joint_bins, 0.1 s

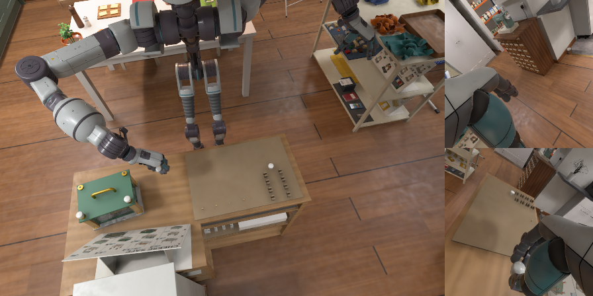R joints 118 64 -109 112 112 -45 -43, 618 -215 177, 1 0 -100, 21 98 0, 18, tips 22 38 153, 34 77 155, 9 76 155. L joints 88 136 -63 128 74 -72 69, 267 739 409, 0 1 -100, -38 -92 -1, 119, tips 22 14 152, 30 -130 154, 6 -130 154. Torso joints 489. Base. Camera 1173 57 1210, -52 3 -86, 12 99 -4

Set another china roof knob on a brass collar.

127 133 132 119 139 115 107 8 128 128 128 128 128 128 128 128 128 128 128 128 128 128 128 128 255 128 128 128 128 128 128 128 128 128 129 128 128 128
